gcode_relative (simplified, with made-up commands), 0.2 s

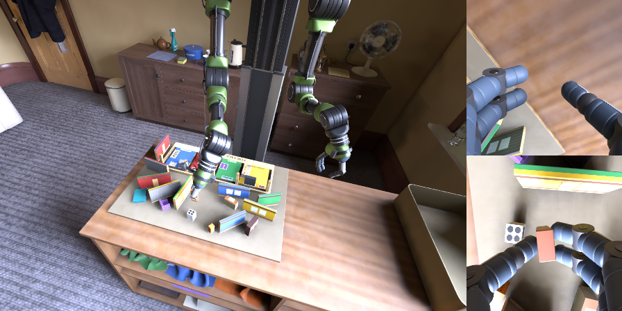R 667 -91 139, -3 -31 -95, -100 -7 6, 9, tips 0 -12 145, 12 14 147, -12 14 147. L 435 396 205, 0 0 -100, 56 83 0, 30, tips 0 24 145, 12 -23 147, -12 -23 147. Base. Camera 1146 147 825, -72 -15 -68, -28 96 8

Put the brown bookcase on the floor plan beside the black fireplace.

T1 G91 G1 X-17.8 Y20.9 Z13.5 A9.5 B3.5 C-12.1 S0.0
T2 G91 G1 X0.0 Y0.0 Z0.0 A0.0 B0.0 C0.0 S30.2
